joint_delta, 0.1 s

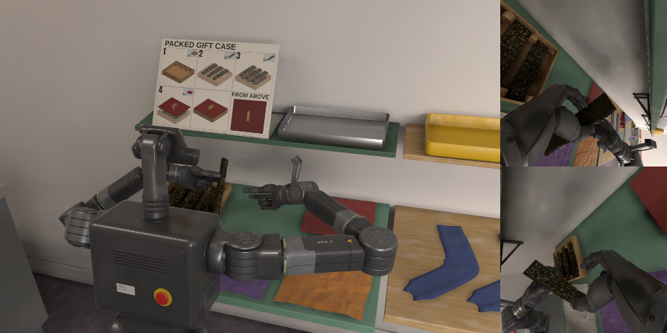R joints 91 71 -80 124 106 -32 99, 470 -105 929, -9 99 -10, 76 0 -64, 64, tips 15 7 124, 24 86 125, 7 86 125, -10 40 66, -21 39 60. L joints 61 42 -41 124 68 -53 128, 496 9 958, 0 -100 0, -78 0 62, 36, tips 15 -20 124, 23 -71 125, 6 -71 125, -10 -43 56, -22 -42 51. Torso joints 152. Base. Camera -766 -547 1788, 82 29 -50, 31 -95 -5

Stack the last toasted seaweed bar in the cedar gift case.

R515457483511408513603499t500500500i500500501m500500500l500500500 L500500500500500500500485t501492499i499505499m500504499r500500500l500500500
